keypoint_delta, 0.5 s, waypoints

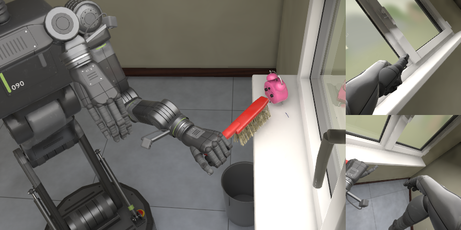R -195 598 608, 0 100 0, 61 0 -79, 96, tips 15 -12 123, 21 106 124, 4 106 125, -13 107 122, -28 104 102. L 43 817 598, 50 71 -49, -52 70 49, 0, tips 65 -95 80, 22 -43 66, 5 -39 64, -12 -39 65, -28 -42 69. Camera 867, -7 70 71, 99 10 0

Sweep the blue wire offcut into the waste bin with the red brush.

R500500501 L634511451536492536540491543t499499500i500499497m501497497r500498497l500500499
